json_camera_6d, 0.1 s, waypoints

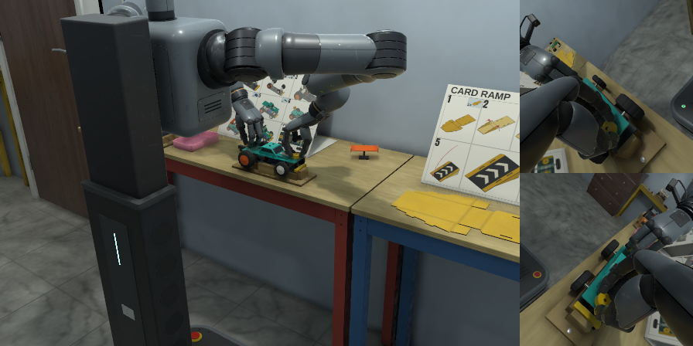R 112 -60 1564, 2 91 41, -89 -17 42, 15, tips 17 32 123, 25 63 124, 6 63 124, -13 41 58. L -35 -99 1662, 7 91 40, -62 -28 73, 14, tips 18 -31 123, 25 -61 124, 6 -63 124, -13 -42 57. Base. Camera 673, -4 -91 -41
{"right": {"position": [0.112, -0.060, 1.564], "rotation": [-0.451, 0.376, -0.810, -0.892, -0.172, 0.417], "gripper": 0.015, "thumb": [0.017, 0.032, 0.123], "index": [0.025, 0.063, 0.124], "middle": [0.006, 0.063, 0.124], "ring": [-0.013, 0.041, 0.058]}, "left": {"position": [-0.035, -0.099, 1.662], "rotation": [-0.779, 0.302, -0.549, -0.623, -0.278, 0.731], "gripper": 0.014, "thumb": [0.018, -0.031, 0.123], "index": [0.025, -0.061, 0.124], "middle": [0.006, -0.063, 0.124], "ring": [-0.013, -0.042, 0.057]}, "base": [0.000, 0.000, 0.000]}

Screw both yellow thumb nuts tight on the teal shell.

{"right": {"position": [0.110, -0.060, 1.565], "rotation": [-0.837, 0.252, -0.486, -0.547, -0.351, 0.760], "gripper": 0.000, "thumb": [0.019, 0.048, 0.117], "index": [0.024, 0.056, 0.121], "middle": [0.006, 0.055, 0.120], "ring": [-0.013, 0.041, 0.058]}, "left": {"position": [-0.033, -0.100, 1.664], "rotation": [-0.988, 0.103, -0.117, -0.148, -0.381, 0.912], "gripper": 0.001, "thumb": [0.019, -0.047, 0.118], "index": [0.024, -0.055, 0.122], "middle": [0.006, -0.055, 0.121], "ring": [-0.013, -0.043, 0.056]}, "base": [0.000, 0.000, 0.000]}
